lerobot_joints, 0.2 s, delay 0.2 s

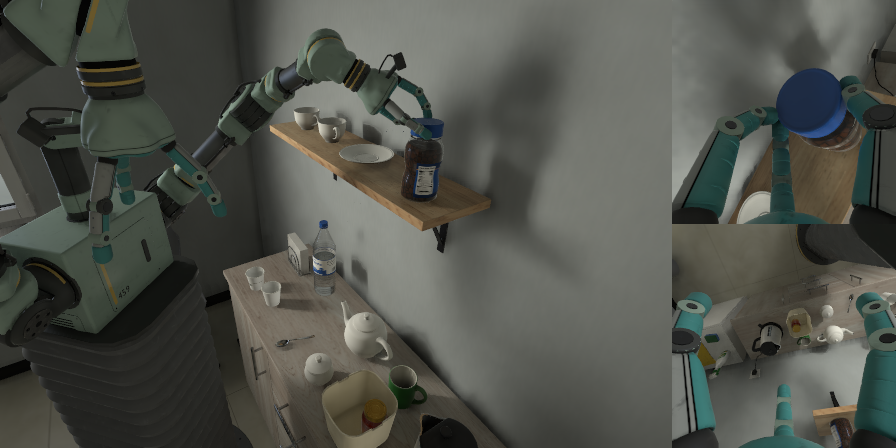R joints 161 16 -138 54 -103 164 39, 407 -217 775, 0 0 -100, 0 100 0, 142, tips 0 -82 147, 71 41 147, -71 41 147. L joints 137 21 -110 51 -113 81 -82, 715 253 791, 84 13 -52, 10 -99 -9, 44, tips 0 67 150, 8 -10 148, -6 -8 147. Torso joints 505. Camera 737 -566 1008, -22 84 -51, 97 25 0
{"right_j1.pos": 160.5, "right_j2.pos": 16.0, "right_j3.pos": -138.2, "right_j4.pos": 53.7, "right_j5.pos": -102.7, "right_j6.pos": 164.2, "right_j7.pos": 39.4, "right_grip.pos": 100, "right_thumb_x.pos": 0.0, "right_thumb_y.pos": -81.8, "right_thumb_z.pos": 146.7, "right_index_x.pos": 70.7, "right_index_y.pos": 40.8, "right_index_z.pos": 146.7, "right_middle_x.pos": -70.7, "right_middle_y.pos": 40.8, "right_middle_z.pos": 146.7, "left_j1.pos": 137.1, "left_j2.pos": 21.1, "left_j3.pos": -110.0, "left_j4.pos": 50.6, "left_j5.pos": -113.1, "left_j6.pos": 81.3, "left_j7.pos": -82.2, "left_grip.pos": 31, "left_thumb_x.pos": 0.0, "left_thumb_y.pos": 67.1, "left_thumb_z.pos": 150.3, "left_index_x.pos": 7.9, "left_index_y.pos": -10.2, "left_index_z.pos": 147.6, "left_middle_x.pos": -5.6, "left_middle_y.pos": -7.8, "left_middle_z.pos": 147.2, "t1.pos": 504.5}

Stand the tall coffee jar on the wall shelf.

{"right_j1.pos": 160.2, "right_j2.pos": 15.7, "right_j3.pos": -138.4, "right_j4.pos": 53.2, "right_j5.pos": -102.7, "right_j6.pos": 164.3, "right_j7.pos": 39.0, "right_grip.pos": 100, "right_thumb_x.pos": 0.0, "right_thumb_y.pos": -81.8, "right_thumb_z.pos": 146.7, "right_index_x.pos": 70.7, "right_index_y.pos": 40.8, "right_index_z.pos": 146.8, "right_middle_x.pos": -70.7, "right_middle_y.pos": 40.8, "right_middle_z.pos": 146.8, "left_j1.pos": 136.6, "left_j2.pos": 21.3, "left_j3.pos": -110.0, "left_j4.pos": 50.9, "left_j5.pos": -113.1, "left_j6.pos": 81.0, "left_j7.pos": -81.8, "left_grip.pos": 20, "left_thumb_x.pos": 0.0, "left_thumb_y.pos": 45.1, "left_thumb_z.pos": 152.0, "left_index_x.pos": 3.3, "left_index_y.pos": -2.1, "left_index_z.pos": 143.3, "left_middle_x.pos": 1.7, "left_middle_y.pos": 7.8, "left_middle_z.pos": 139.8, "t1.pos": 504.5}
